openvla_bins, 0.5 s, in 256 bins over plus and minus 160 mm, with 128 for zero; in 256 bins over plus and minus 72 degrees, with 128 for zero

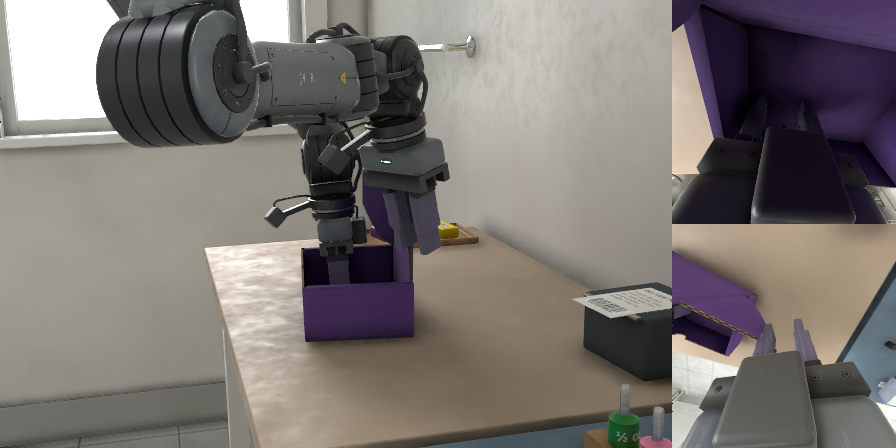R 98 18 980, 21 92 34, 64 14 -75, 29. L 8 106 1238, 10 97 21, 2 21 -98, 45. Base. Camera 1182, -3 -98 -21

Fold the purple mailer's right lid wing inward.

95 127 146 131 142 134 81 128 128 128 128 128 128 124 128 128 128
